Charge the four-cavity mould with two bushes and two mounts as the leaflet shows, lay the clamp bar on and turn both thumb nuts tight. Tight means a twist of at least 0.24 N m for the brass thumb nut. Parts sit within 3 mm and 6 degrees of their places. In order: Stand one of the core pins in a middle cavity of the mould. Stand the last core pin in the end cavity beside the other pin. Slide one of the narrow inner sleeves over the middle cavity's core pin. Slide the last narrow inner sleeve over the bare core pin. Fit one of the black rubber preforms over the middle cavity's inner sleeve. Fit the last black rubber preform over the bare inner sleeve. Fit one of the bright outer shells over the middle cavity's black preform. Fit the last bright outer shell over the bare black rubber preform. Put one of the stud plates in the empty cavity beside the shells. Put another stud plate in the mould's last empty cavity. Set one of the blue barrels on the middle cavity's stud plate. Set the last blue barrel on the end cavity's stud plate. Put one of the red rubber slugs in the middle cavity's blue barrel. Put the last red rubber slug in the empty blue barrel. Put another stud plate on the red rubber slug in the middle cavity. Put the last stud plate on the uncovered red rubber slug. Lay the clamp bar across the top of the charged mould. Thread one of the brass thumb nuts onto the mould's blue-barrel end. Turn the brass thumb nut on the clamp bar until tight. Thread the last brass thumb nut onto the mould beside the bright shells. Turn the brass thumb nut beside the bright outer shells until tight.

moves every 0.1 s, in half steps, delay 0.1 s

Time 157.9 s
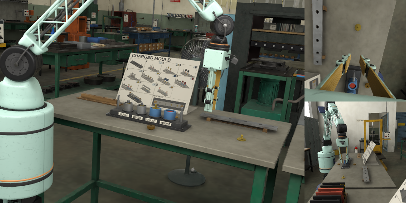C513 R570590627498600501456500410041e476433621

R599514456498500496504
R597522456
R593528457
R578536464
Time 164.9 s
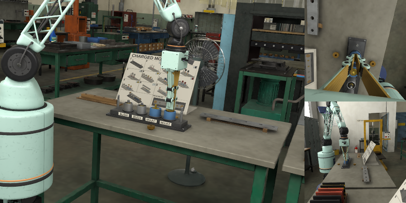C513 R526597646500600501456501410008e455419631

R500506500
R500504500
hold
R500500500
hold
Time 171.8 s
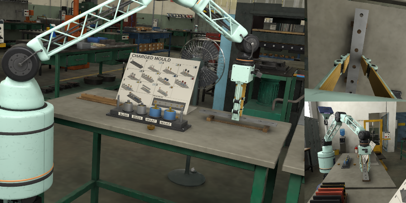C513 R607607669500600500456500410047e505471645

R418454492
R410466491
R408474491
R409478489
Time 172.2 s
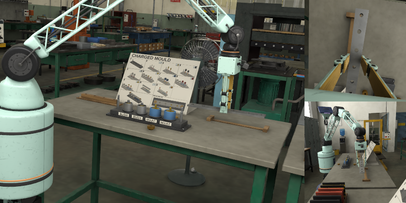C513 R590600668503600500456502410047e493453644

R409478489
R410478491
R410478491
R410478491
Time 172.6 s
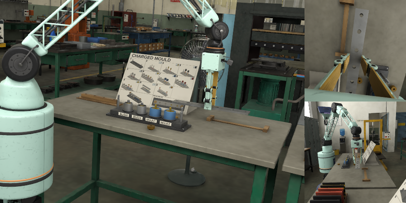C513 R571596666503600500456501410047e481440642

R408476491
R410476491
R410478491
R408480491
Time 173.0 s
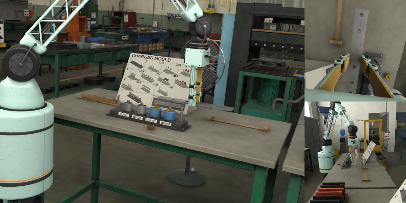C513 R552593664502600500456501410047e468429640

R410478491
R410478491
R410478491
R410480491
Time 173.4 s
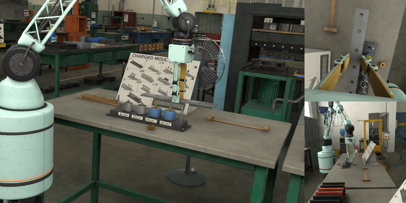C513 R532590662502600500456501410047e455420639

R408478491
R410480491
R413482489
R421490490
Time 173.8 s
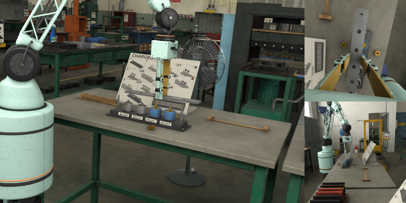C513 R513587660502600500456501410047e442412636

R432498493
R460508498
R484514498
R500510500
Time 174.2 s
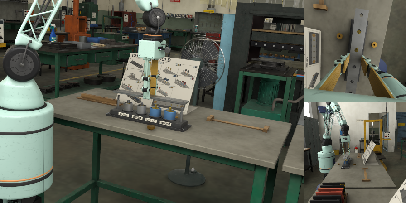C513 R501588658502600500456501410047e434408635

R502500500
hold
hold
hold
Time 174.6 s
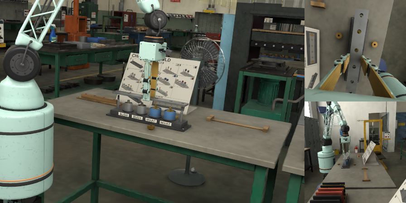C513 R501590658500600500456500410047e436409636

hold
hold
hold
R500498500502502500500
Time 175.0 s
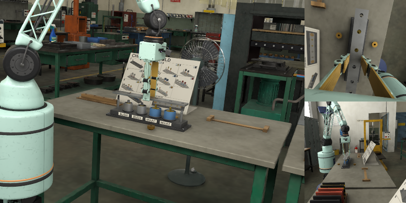C513 R501590658500600500456500410047e436409636

R502500500
R502504500
R500504500
R500504500
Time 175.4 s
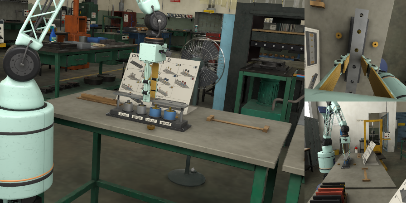C513 R502592658500600501455501411047e437410636

R500504500
R500506500
R498506500
R498504500
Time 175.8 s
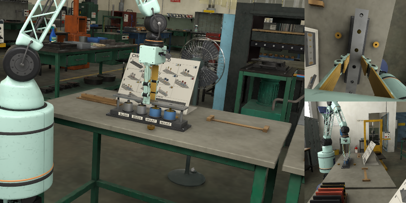C513 R502594658500600501455501411047e439411637

R500504500
R500504500
R500504500
R500504500
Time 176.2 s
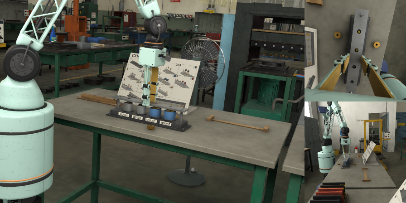C513 R502596658500600501455501411047e441412637

R498506500
R498506500
R498504500
R502506498
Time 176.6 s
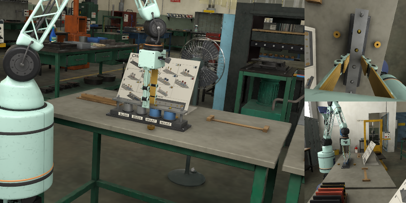C513 R501599658500600501456501410047e443413638

R500504500
R500494500500500500500
hold
hold
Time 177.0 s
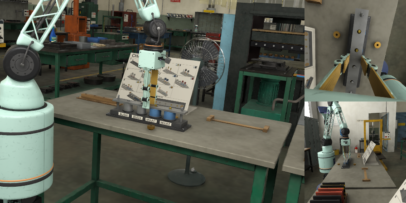C513 R502599658500600500456500410047e443413638

hold
hold
hold
hold
hold
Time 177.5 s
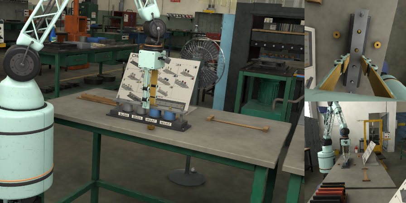C513 R502599658500600500456500410047e443413638

hold
hold
hold
hold
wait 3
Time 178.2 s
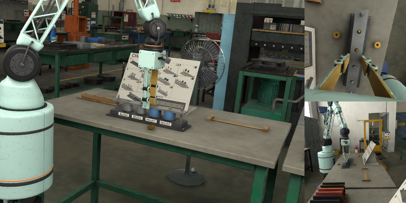C513 R502599658500600500456500410047e444413638

R500500500500500500514
R500500500500500500513
hold
hold
hold
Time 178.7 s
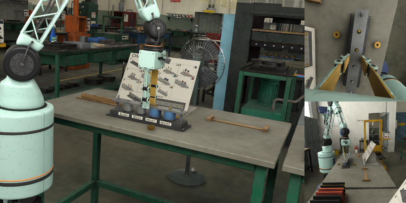C513 R502599658500600500456500410047e444413638

hold
hold
hold
R500494500
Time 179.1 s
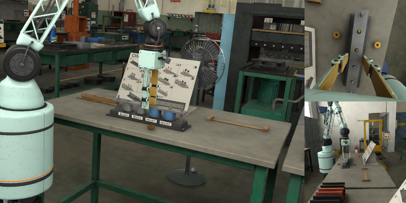C513 R502599658500600500456500410060e444413638

R500482500
R504466502502500500500
R514454505
R533458513
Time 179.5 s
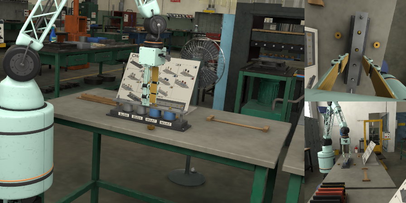C513 R502594659501600501456501410060e441412637

R560474526500502502500
R581496534
R591512538
R590526540500502500500
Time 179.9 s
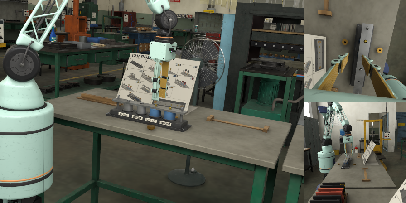C513 R515589664499600501455500411060e443413638

R585536537
R571542529500502496500
R550546521
R527542513
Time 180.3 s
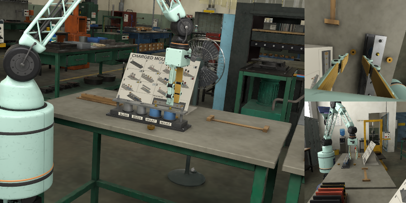C513 R531597671498600500453499411060e458423644

R512534505
R502518500
R500508500
hold
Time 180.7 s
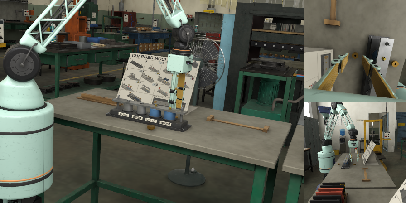C513 R534603672499600500453500412060e464427647

hold
hold
hold
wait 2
R500520500
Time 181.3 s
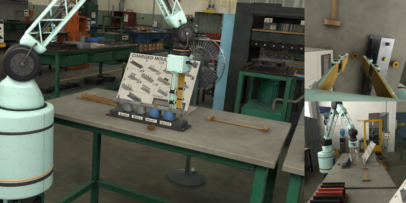C513 R534603672500600501453501412060e463427647

R498542498
R500554500498500500500
R500544500
R500532500
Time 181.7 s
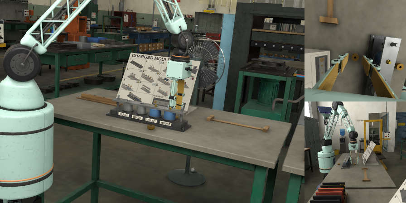C513 R534611672500600500453500411060e468431648

R500522500
R498510500
hold
hold
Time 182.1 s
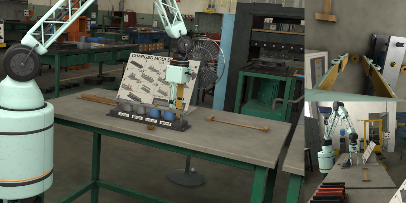C513 R534615672500600500453500411060e471433650

R500498500500500500463
R500500500
hold
hold
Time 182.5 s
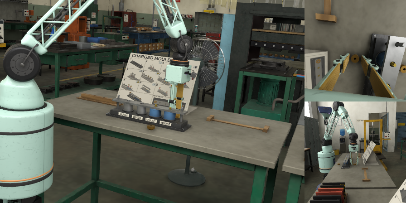C513 R534615672500600500453500411044e471433650

hold
hold
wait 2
R500492500
R500482500
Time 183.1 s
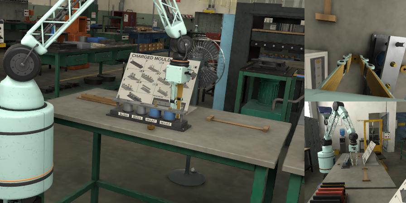C513 R534615672500600500453500411032e471433650

R500462498
R503446492500498500500
R503428474500494500500
R507420454500488502500
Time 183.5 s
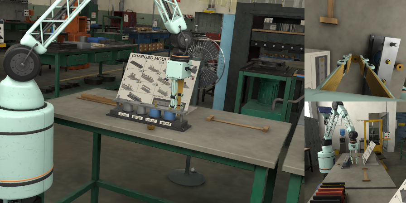C513 R534608672501600500454500411032e466429648

R509424433500478502500
R512436421500470502500
R513450411498466502500
R515460411498468502500
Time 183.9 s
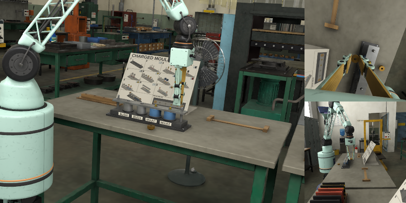C513 R536592659501600501468501405032e458421637

R514476421498472502500
R511490435496480500500
R506506460496488500500
R502516484496496500500
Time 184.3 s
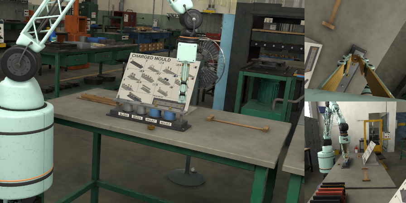C513 R538586642500600502488502401032e456419627

R500514498
R500506500
hold
hold
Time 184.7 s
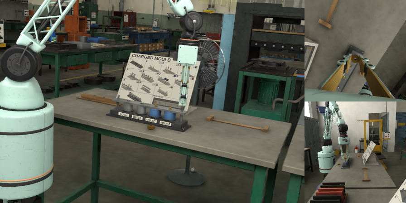C513 R538589640500600500490500401032e457420627

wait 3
R500500500
R500504502
R502506502
R502508500
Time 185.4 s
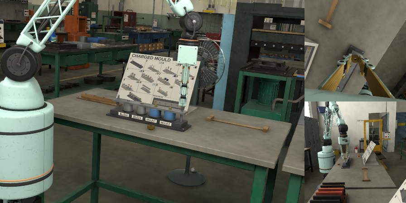C513 R539589640500600500490500401032e457420627

R500508500
R500510500
R500508500
R500508500
